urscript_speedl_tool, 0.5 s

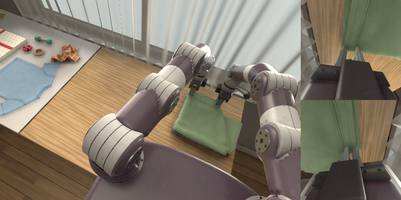R 397 760 500, 0 100 -1, 42 1 91, 14. L 265 756 561, 0 100 0, -42 0 -91, 27. Base. Camera 847, 4 83 55, 100 -5 0

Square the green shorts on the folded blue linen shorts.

speedl(in_tool([-0.011, -0.001, 0.013, -0.01, 0.00, 0.00]), a=5) # right
rq_move(225) # right
speedl(in_tool([-0.001, 0.001, 0.017, -0.01, 0.00, 0.00]), a=5) # left
rq_move(187) # left
set_base([0.000, 0.000, 0.000])
